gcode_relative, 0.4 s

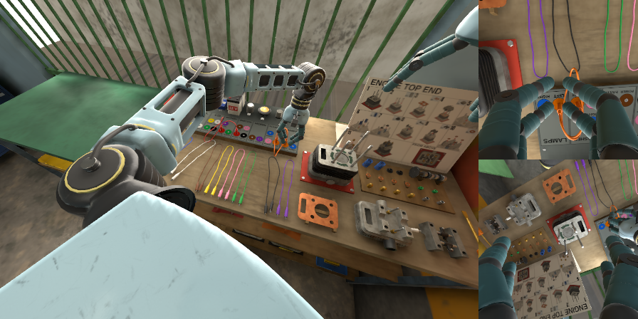R 548 -24 1228, 0 0 -100, 0 100 0, 112, tips 19 -66 131, 19 66 131, -19 66 131, -19 -66 131. L 554 207 939, -17 -7 -98, -36 93 0, 9, tips 19 13 131, 19 -13 131, -19 -13 131, -19 13 131. Base. Head 43 54. Camera 109 51 1399, 43 40 -81, 68 -74 0

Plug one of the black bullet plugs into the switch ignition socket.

T2 G91 G1 X-72.0 Y-35.1 Z-8.5 A-6.2 B15.9 C-0.1 S9.6
